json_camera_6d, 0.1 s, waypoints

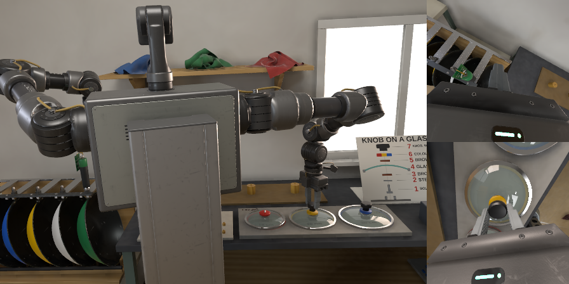R 386 238 1396, 4 96 26, 43 22 -88, 38. L -457 -28 1463, -14 52 84, 97 -11 23, 0. Base. Camera 1497, -5 -96 -26
{"right": {"position": [0.386, 0.238, 1.396], "rotation": [0.903, -0.151, 0.403, 0.428, 0.218, -0.877], "gripper": 0.038}, "left": {"position": [-0.457, -0.028, 1.463], "rotation": [-0.209, -0.849, 0.486, 0.967, -0.107, 0.230], "gripper": 0.000}, "base": [0.000, 0.000, 0.000]}

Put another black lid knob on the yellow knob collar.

{"right": {"position": [0.387, 0.239, 1.396], "rotation": [0.992, -0.074, 0.100, 0.115, 0.255, -0.960], "gripper": 0.000}, "left": {"position": [-0.457, -0.027, 1.463], "rotation": [-0.206, -0.844, 0.495, 0.969, -0.106, 0.222], "gripper": 0.000}, "base": [0.000, 0.000, 0.000]}
